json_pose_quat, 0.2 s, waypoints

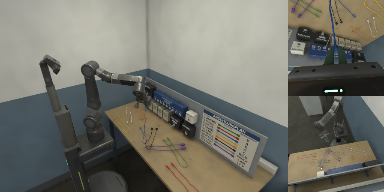R 416 -271 395, 49 27 -83, -47 88 1, 10. Base. Camera -244 -1195 1053, 50 74 -45, 82 -57 -3
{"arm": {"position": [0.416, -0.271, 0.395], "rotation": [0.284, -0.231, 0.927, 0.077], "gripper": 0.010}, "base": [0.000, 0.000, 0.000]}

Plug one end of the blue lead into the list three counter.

{"arm": {"position": [0.445, -0.230, 0.362], "rotation": [0.275, -0.200, 0.938, 0.064], "gripper": 0.000}}
